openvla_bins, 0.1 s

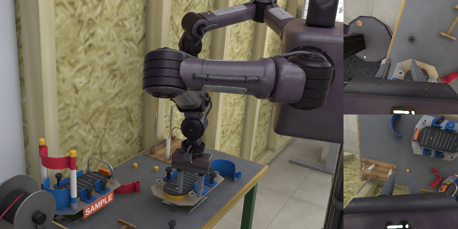R 53 -47 1548, -6 94 34, -29 31 -90, 31. L 53 226 1256, -5 94 34, -95 -16 28, 48. Base. Camera 760, 5 -94 -34

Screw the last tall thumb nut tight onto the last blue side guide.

128 128 128 128 128 128 73 123 132 126 130 96 116 112 128 128 128
